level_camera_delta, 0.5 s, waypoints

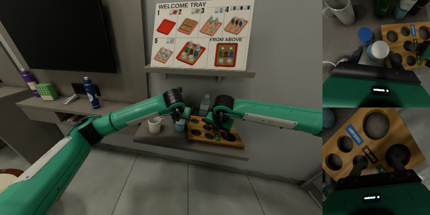R 299 422 432, 22 94 26, 78 -1 -62, 80. L 109 361 475, 29 80 52, 88 -2 -47, 79. Base. Head 0 32. Camera 1183, 0 53 85, 100 0 0

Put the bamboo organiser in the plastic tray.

R501504501500500500460 L501504503500500500460
